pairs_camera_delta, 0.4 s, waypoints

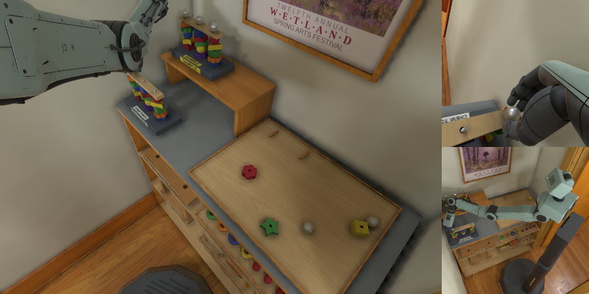R -337 -302 909, -3 64 77, -100 -5 1, 28, tips 20 33 149, 31 80 150, 8 80 150, -13 48 80. Base. Camera 678, 0 -64 -76

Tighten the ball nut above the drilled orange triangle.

position x=+0 y=-1 z=-1 rotation rx=+0.0 ry=-1.9 rz=-2.3 grip=+1 thumb thumb_x=+0 thumb_y=-1 thumb_z=+0 index index_x=+0 index_y=+0 index_z=+0 middle middle_x=+0 middle_y=+0 middle_z=+0 ring ring_x=+0 ring_y=+0 ring_z=+0 | base forward=+0 left=+0 turn_left=+0.0
